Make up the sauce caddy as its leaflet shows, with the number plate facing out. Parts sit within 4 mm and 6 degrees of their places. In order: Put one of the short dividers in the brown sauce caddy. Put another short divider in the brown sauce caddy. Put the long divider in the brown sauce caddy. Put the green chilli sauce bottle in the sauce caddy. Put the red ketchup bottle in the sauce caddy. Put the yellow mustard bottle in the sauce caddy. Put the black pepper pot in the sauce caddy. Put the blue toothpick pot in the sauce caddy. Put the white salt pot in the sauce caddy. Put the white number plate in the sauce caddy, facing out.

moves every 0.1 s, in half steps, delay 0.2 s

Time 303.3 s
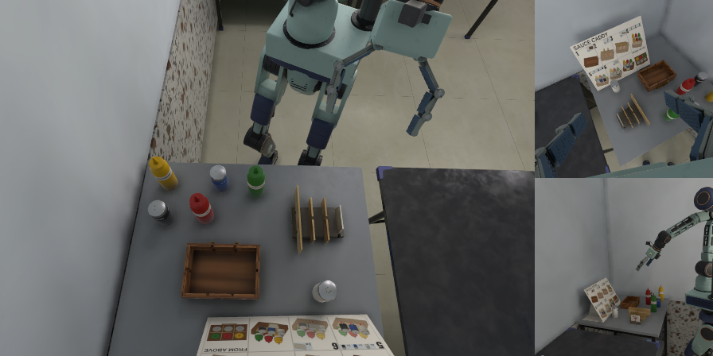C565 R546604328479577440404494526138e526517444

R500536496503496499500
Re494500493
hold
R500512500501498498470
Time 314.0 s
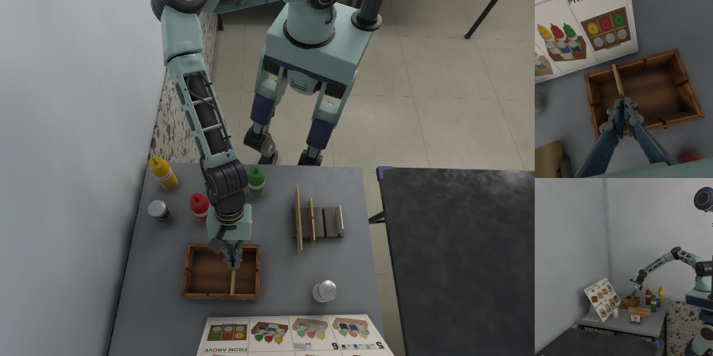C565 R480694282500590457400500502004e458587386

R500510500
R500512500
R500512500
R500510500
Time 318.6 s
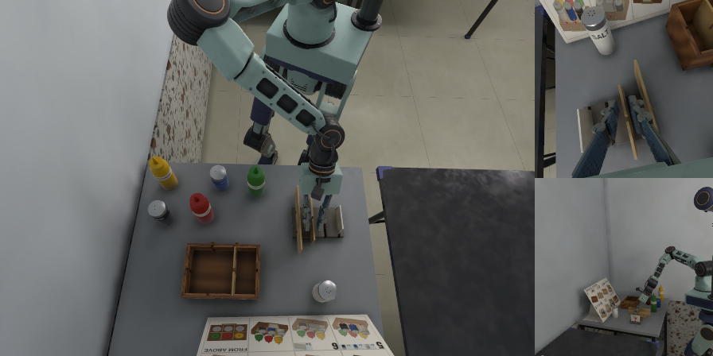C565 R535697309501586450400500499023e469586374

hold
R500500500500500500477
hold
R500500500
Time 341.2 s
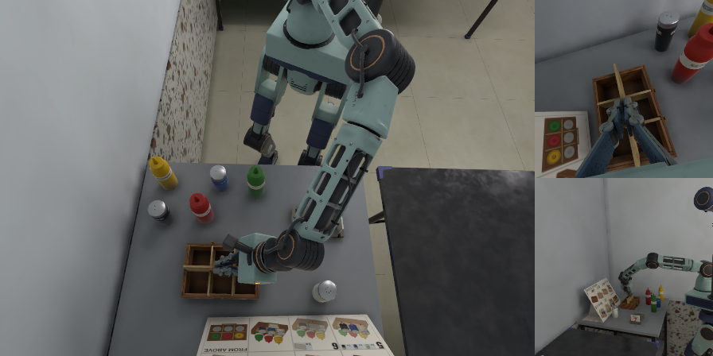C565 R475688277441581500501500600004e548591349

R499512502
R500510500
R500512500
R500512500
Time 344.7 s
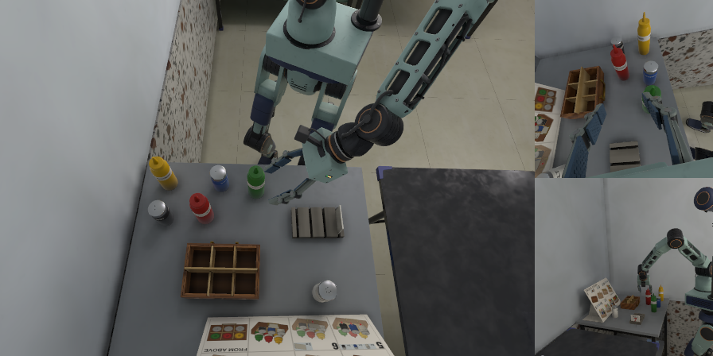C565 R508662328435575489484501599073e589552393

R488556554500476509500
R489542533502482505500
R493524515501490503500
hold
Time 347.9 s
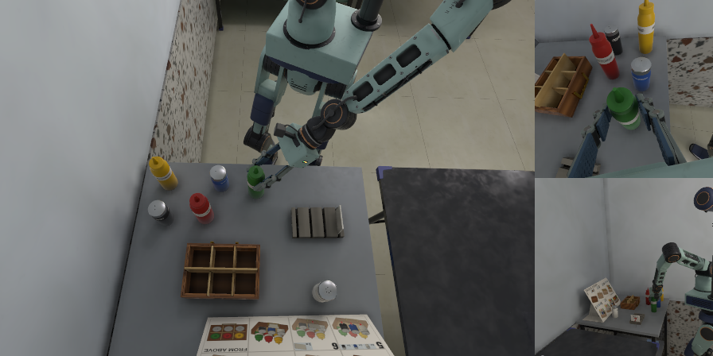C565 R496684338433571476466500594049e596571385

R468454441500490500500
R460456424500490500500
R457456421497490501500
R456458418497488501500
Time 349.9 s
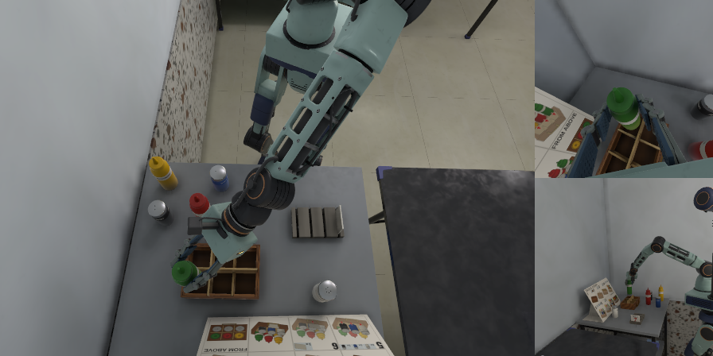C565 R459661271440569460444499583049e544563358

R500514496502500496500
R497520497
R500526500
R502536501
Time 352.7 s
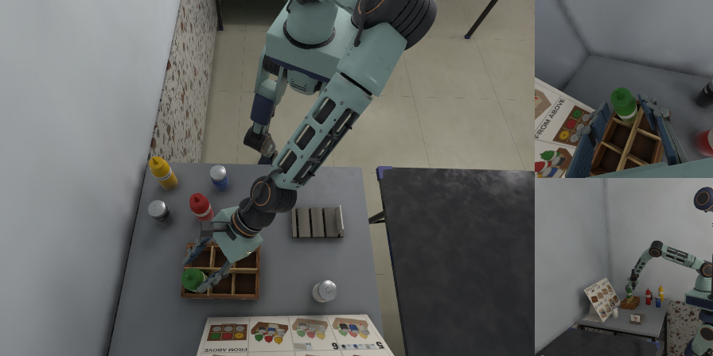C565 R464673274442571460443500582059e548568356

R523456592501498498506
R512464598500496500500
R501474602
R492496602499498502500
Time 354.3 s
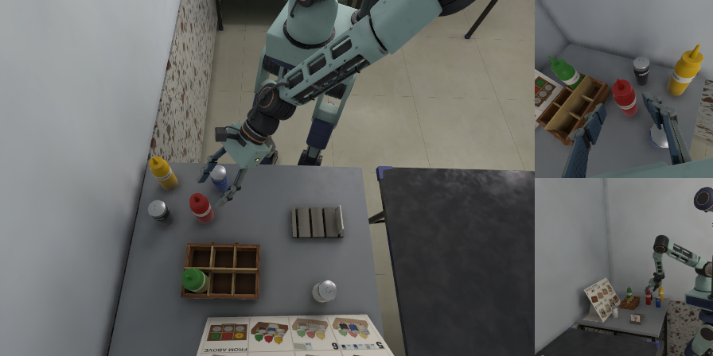C565 R467675324444571456438500578073e565562365

R469536477
R473528481
R483520485
R491512491
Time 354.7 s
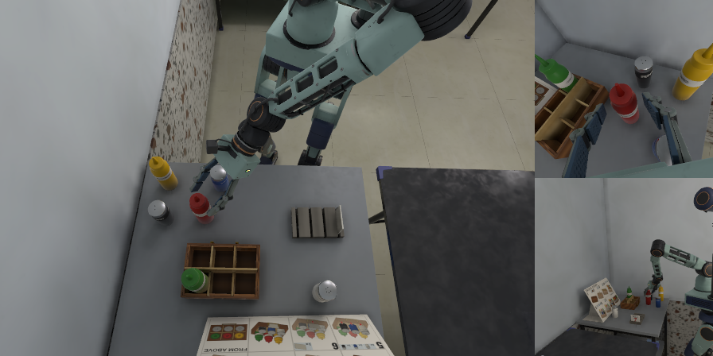C565 R461682320444571457438499579073e561569359

hold
hold
R500498500500500500470
hold
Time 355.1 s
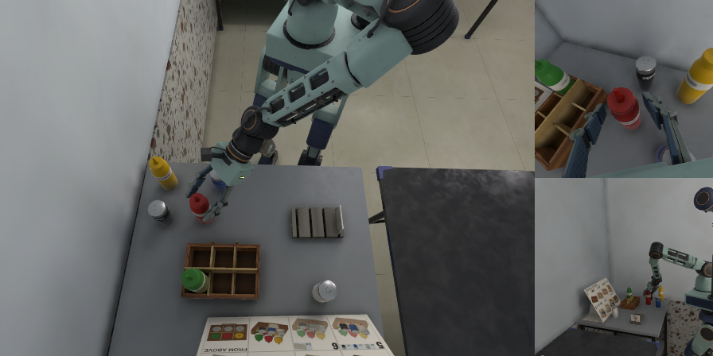C565 R458685318444571456438500579073e558572357

R500500500
hold
hold
hold
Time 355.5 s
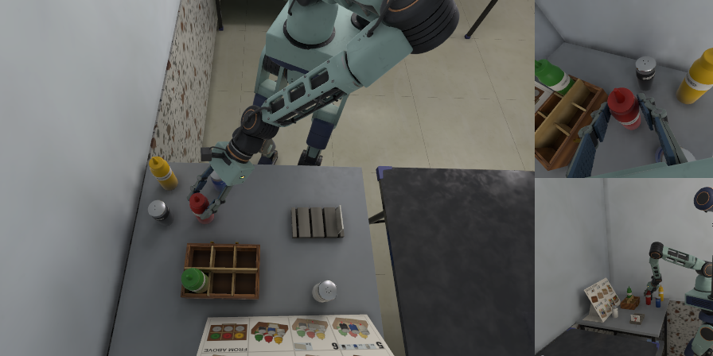C565 R458684318444571457438500579049e558572357

hold
R500500500500500500492
hold
hold
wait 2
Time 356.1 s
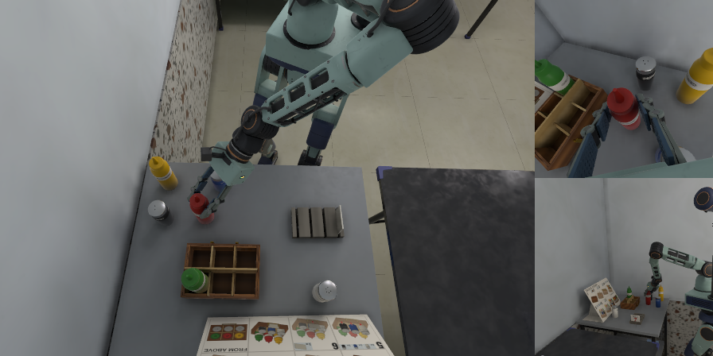C565 R458684318444571456438500579049e558572357

R502480501
R504458495
R514436480
R527428462
R534426445
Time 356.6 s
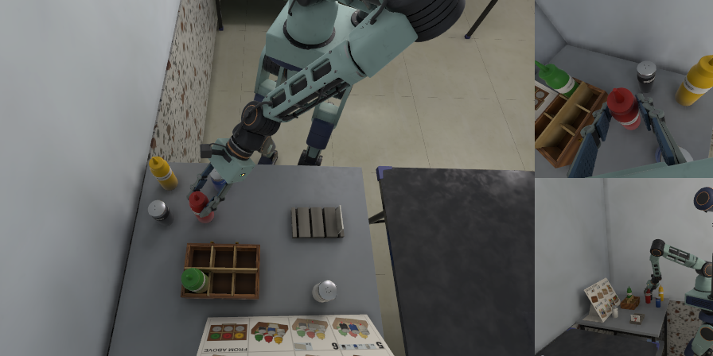C565 R459679317444571457438499579049e558568359

R535432434497502501500
R535444424
R537454416
R535470410
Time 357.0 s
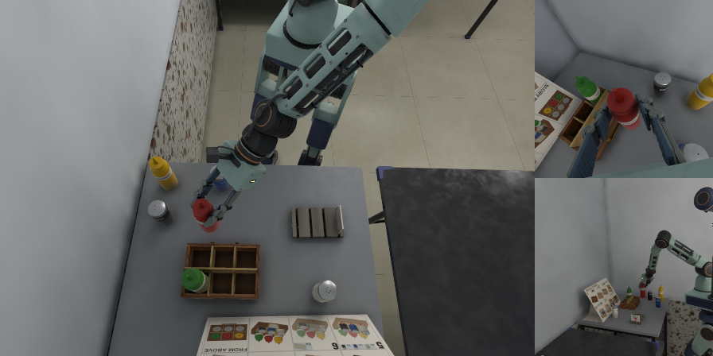C565 R467662303444571457439500579049e559552370

R531484404497498501500
R527500402497496501500
R525510408497496501500
R518512427497496501500
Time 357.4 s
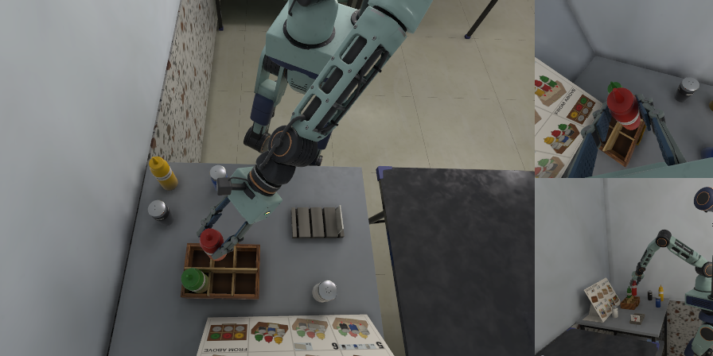C565 R474659282444570456438499579049e556554367

R515512449498494499500
R506506477498496499500
hold
R500498500
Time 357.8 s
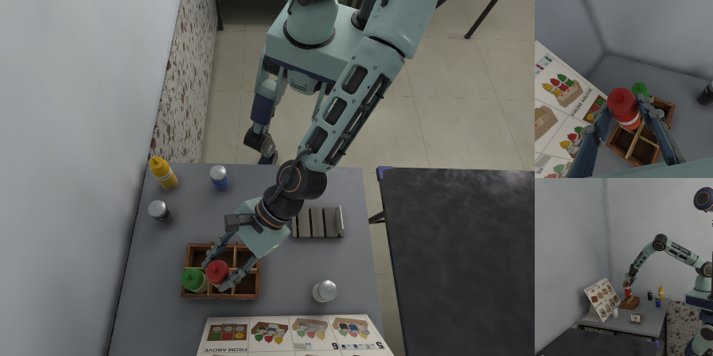C565 R477661271445570455436500577049e553559363

hold
hold
R493502501502500501500
R486506498
R486510498
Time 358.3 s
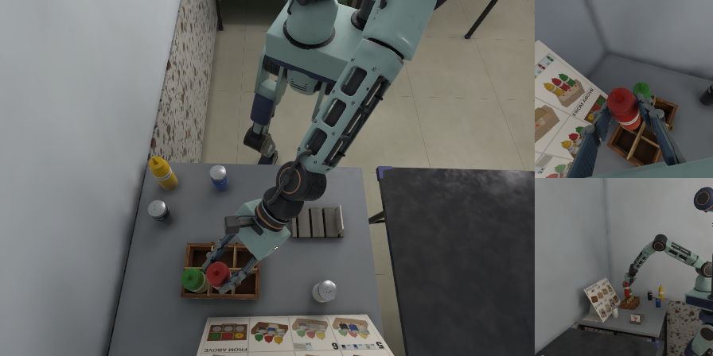C565 R477661271445570454436500577049e552560362

R492516498
R497522501
R500530500
R500536500
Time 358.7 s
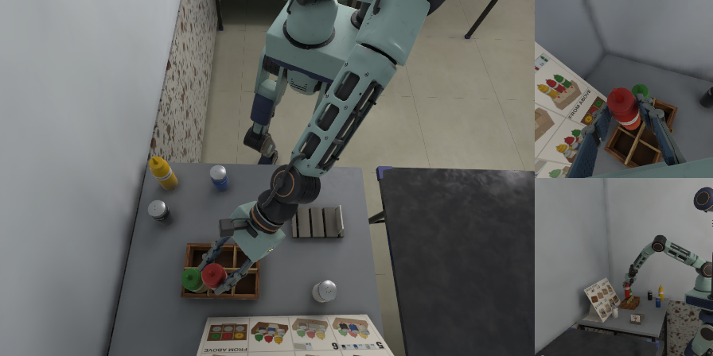C565 R474664270445570455436499577049e551561361

R500540500
R500542500
R502542501
R502538501
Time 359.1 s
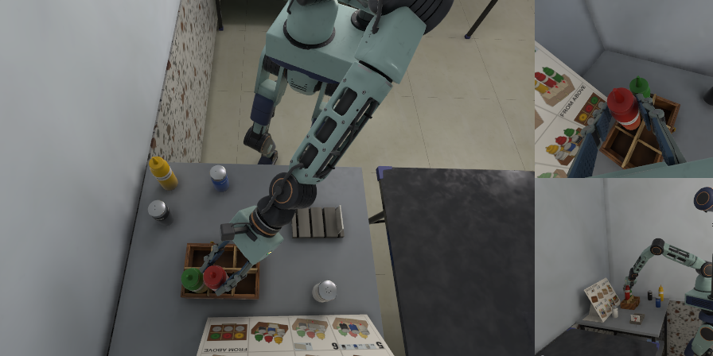C565 R474673270445570455436499577049e553569357

R500534500500500500500
R500526500
R499518502
R502508501
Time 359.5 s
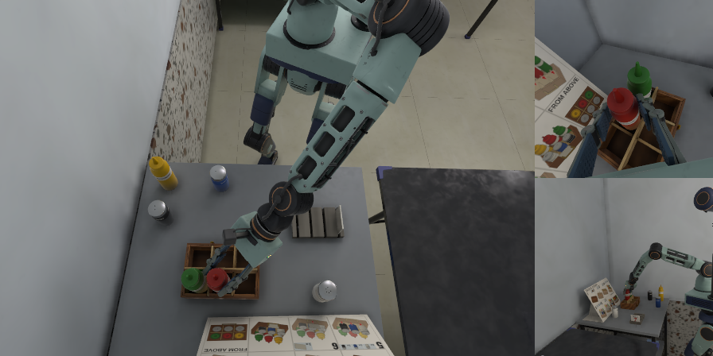C565 R474681270445570455436499577049e554575354

hold
hold
R500502500501500498510
hold
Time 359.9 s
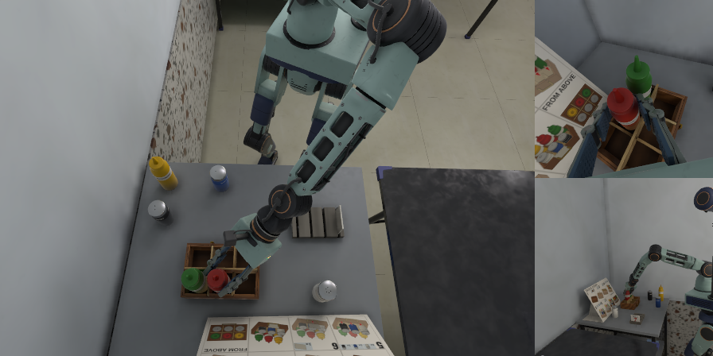C565 R474683270445570455436499577049e554576354

hold
hold
R503490503
R509472509
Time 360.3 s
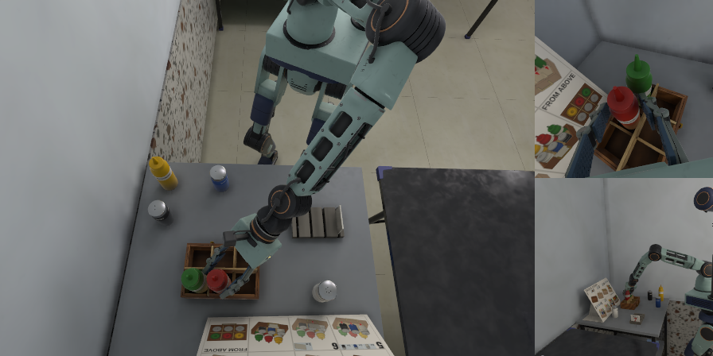C565 R474683270445571455436500577059e554576354

R516456514
R519446520
R513448539503504499503
R507452567503506497500
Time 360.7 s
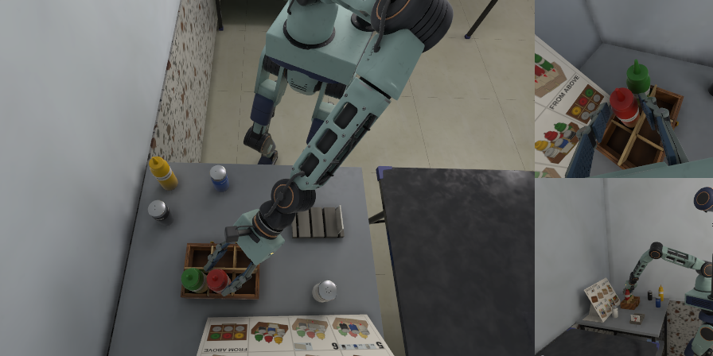C565 R476677272445570455436500577059e555571357

R493460587503506497506
R479472594502504496500
R467482595502504496503
R460488596503504499500
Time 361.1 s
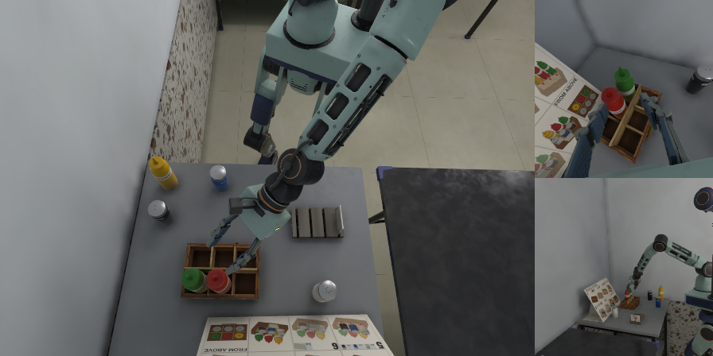C565 R477666287445572458439500579066e559555367

R459490593502504501503
R455494592e489476515
R451498592501502498500e476476509
R447502590e472484503
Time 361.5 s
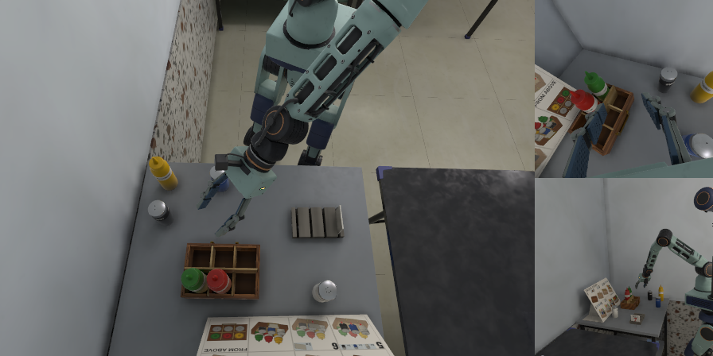C565 R469663308445573459441500580072e558549372

R446506589e468490498
R445508585e459494492
R440512587503498499500e449500485
R440516582503496499500e439506479
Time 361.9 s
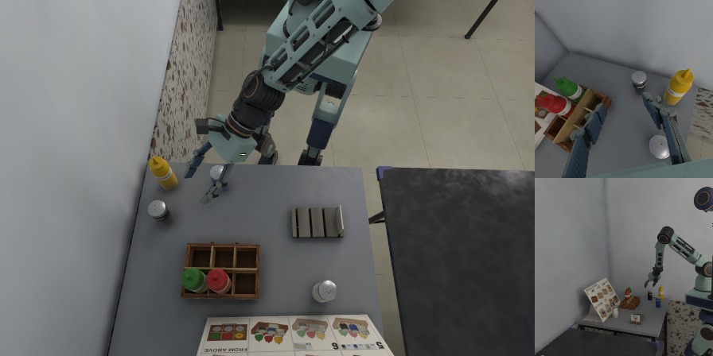C565 R457664328445573460441500581072e551547371

R439524575502494496500e427514473
R438530568502492496500e415524470
R443536557503492497500e414528471
R455534535504492495500e429528478
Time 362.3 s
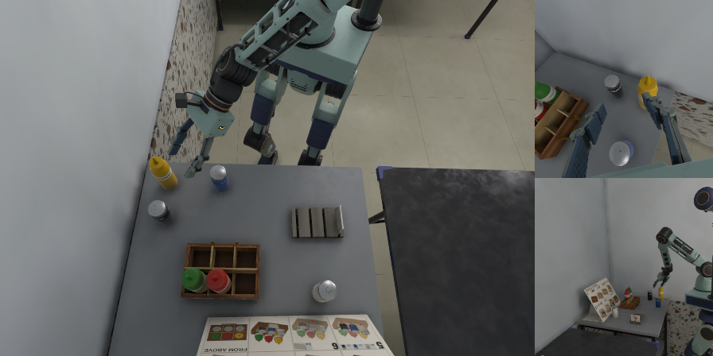C565 R444668345448575458438500578072e535550366

R474524514503494497500e456522486
R491510505e482510496
R499500502500500500500e496500500
hold
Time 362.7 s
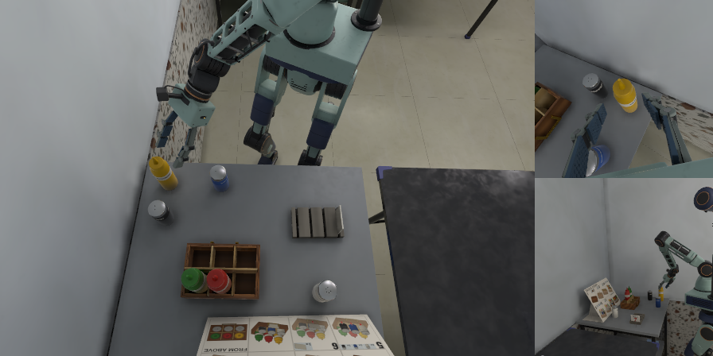C565 R436674352452577457434500575072e525554363

hold
R487514490
R473528481
R467536476
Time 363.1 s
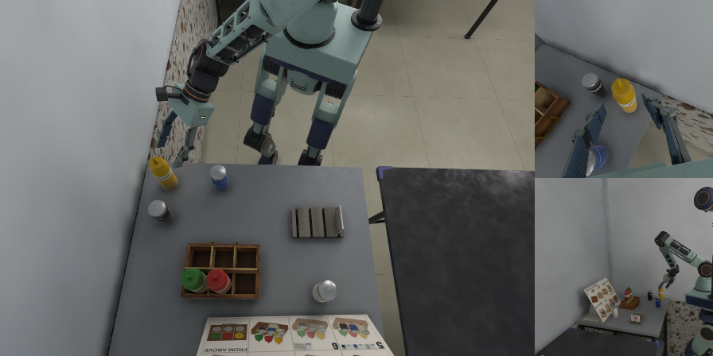C565 R436674352452577457434500575072e524554363

R470536475
R476530480
R483520485
R493510492
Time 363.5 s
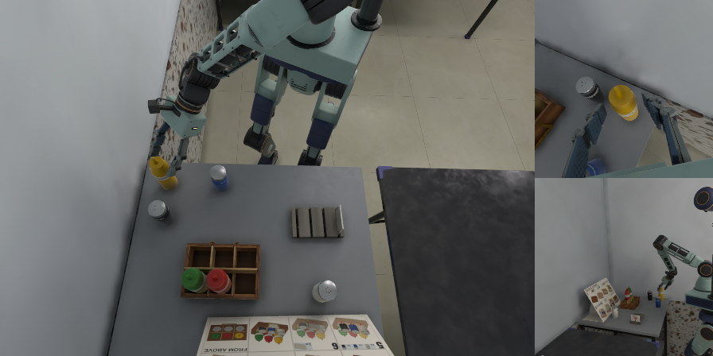C565 R429682346452577457434500575072e518564358

hold
R500500500
R500498500500500500471
hold
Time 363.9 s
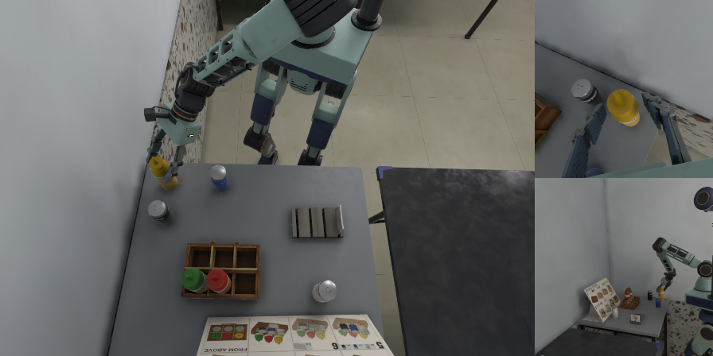C565 R427684345452577457434500575072e517565357

hold
hold
hold
hold
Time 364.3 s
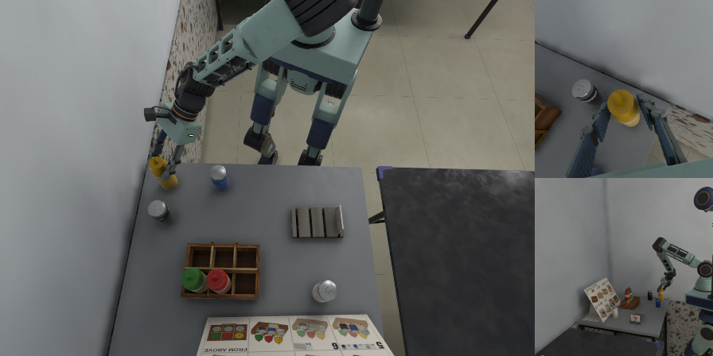C565 R427684345452577457434500575049e517565357

hold
R500500500500500500492
hold
hold
hold
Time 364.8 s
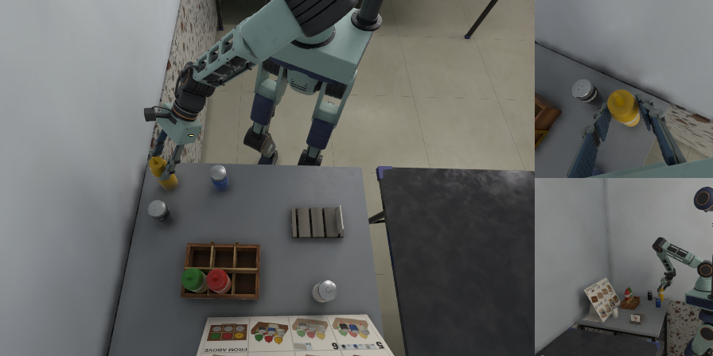C565 R427684345452577457434500575049e517565357

hold
R503480499
R507462494
R529454476500502500500
R554458454500504500500
R569460441499506502500
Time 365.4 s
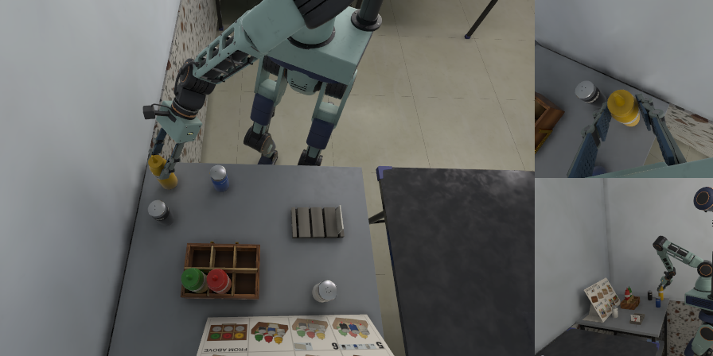C565 R429679344452577458434500575049e521558360

R574462439499504502500
R572466439
R573466437500502500500
R574468435
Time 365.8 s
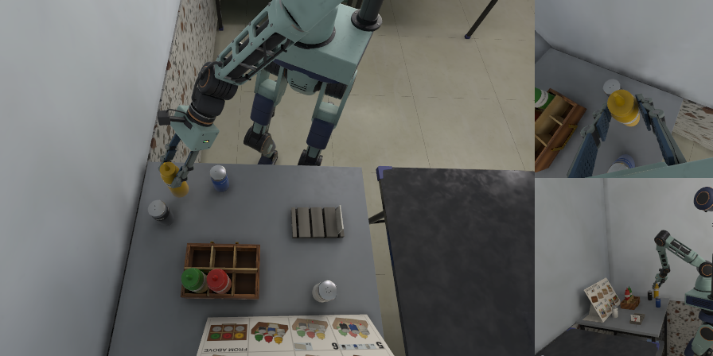C565 R442671333450576459437500577049e534551365

R574470435
R570472433
R569474431
R571476427497498501500
